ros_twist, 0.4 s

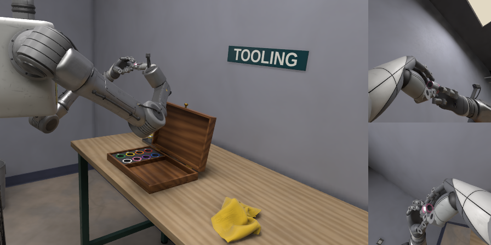R 553 343 410, -44 90 0, 90 44 5, 24, tips 15 29 134, 26 69 135, 7 69 135, -10 45 61. L 536 373 407, 46 -89 4, -46 -28 -84, 19, tips 16 -33 134, 26 -69 135, 6 -69 135, -11 -46 60. Base. Camera 21 -1076 534, 49 84 -26, 87 -49 7

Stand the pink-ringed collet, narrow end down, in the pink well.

right_twist: {linear: {x: 0.001, y: -0.001, z: -0.002}, angular: {x: 0.00, y: 0.00, z: 0.00}}
right_gripper: {position: 0.009}
right_thumb: {thumb_x: 0.000, thumb_y: -0.003, thumb_z: 0.002}
right_index: {index_x: 0.000, index_y: 0.000, index_z: 0.002}
right_middle: {middle_x: 0.000, middle_y: 0.003, middle_z: 0.002}
right_ring: {ring_x: -0.003, ring_y: 0.006, ring_z: -0.003}
left_twist: {linear: {x: 0.000, y: 0.000, z: 0.000}, angular: {x: 0.00, y: 0.00, z: 0.00}}
left_gripper: {position: 0.022}
left_thumb: {thumb_x: -0.001, thumb_y: 0.018, thumb_z: 0.001}
left_index: {index_x: 0.003, index_y: -0.013, index_z: 0.003}
left_middle: {middle_x: 0.000, middle_y: -0.014, middle_z: 0.003}
left_ring: {ring_x: 0.000, ring_y: 0.000, ring_z: 0.000}
cmd_vel: {linear: {x: 0.000, y: 0.000}, angular: {z: 0.000}}
